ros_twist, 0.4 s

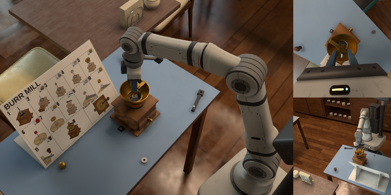R 546 184 208, 0 0 -100, -79 62 0, 35. Camera -115 705 1245, 45 -40 -80, -65 -76 1

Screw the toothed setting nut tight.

twist: {linear: {x: 0.001, y: 0.000, z: -0.001}, angular: {x: 0.00, y: 0.00, z: -0.51}}
gripper: {position: 0.050}
